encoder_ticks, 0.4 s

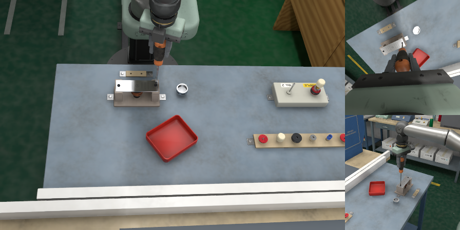R joints -1 18 -3 71 1 91 18, 553 -4 235, 1 0 -100, 33 94 1, 33. Torso joints 351. Base. Camera 1269 -106 1067, -51 13 -85, 7 99 10
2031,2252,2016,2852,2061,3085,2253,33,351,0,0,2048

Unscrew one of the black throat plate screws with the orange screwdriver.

1969,2255,1930,2851,2083,3085,2831,0,351,0,0,2048
